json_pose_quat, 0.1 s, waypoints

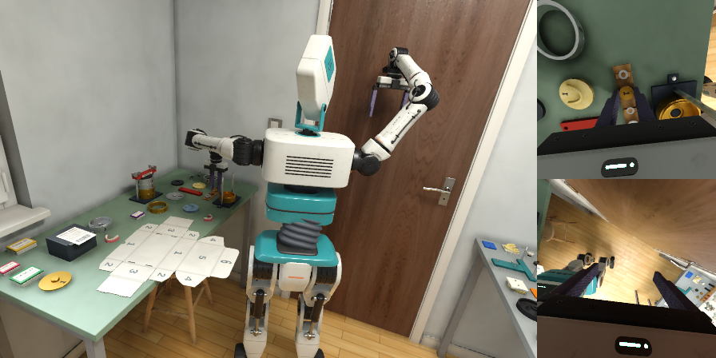R 331 -385 1358, 0 0 -100, 0 -100 0, 128. L 532 421 825, 0 0 -100, -35 -94 0, 33. Base. Camera -1083 175 1566, 93 -3 -38, 0 -100 9
{"right": {"position": [0.331, -0.385, 1.358], "rotation": [0.000, -1.000, 0.001, 0.000], "gripper": 0.128}, "left": {"position": [0.532, 0.421, 0.825], "rotation": [0.001, 0.984, -0.180, 0.000], "gripper": 0.033}, "base": [0.000, 0.000, 0.000]}

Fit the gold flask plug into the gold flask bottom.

{"right": {"position": [0.331, -0.384, 1.359]}, "left": {"position": [0.532, 0.422, 0.829], "rotation": [0.001, 0.981, -0.196, 0.000], "gripper": 0.029}}
